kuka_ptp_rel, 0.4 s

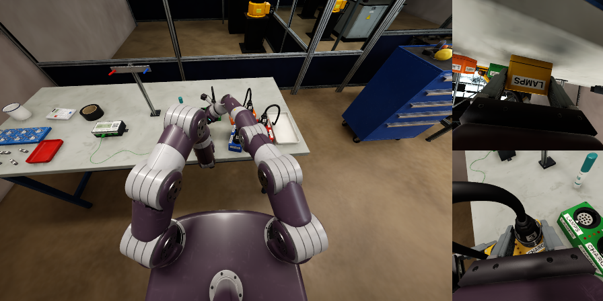R joints -16 63 26 19 -127 -58 -85, 642 139 104, 15 75 -64, 98 -20 -1, 54. L joints -22 39 24 112 36 -56 -2, 543 116 40, 85 19 -50, -23 97 -2, 79. Torso joints 681. Camera 16 -1 696, 58 -1 -82, -2 -100 0

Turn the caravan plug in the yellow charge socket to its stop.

R: PTP_REL {A1 0.04, A2 1.36, A3 -0.16, A4 -0.41, A5 0.40, A6 0.42, A7 -0.75}
R: GRIP(43.6)
L: PTP_REL {A1 0.04, A2 0.05, A3 -0.01, A4 -0.06, A5 -0.03, A6 0.05, A7 -0.02}
L: GRIP(68.9)
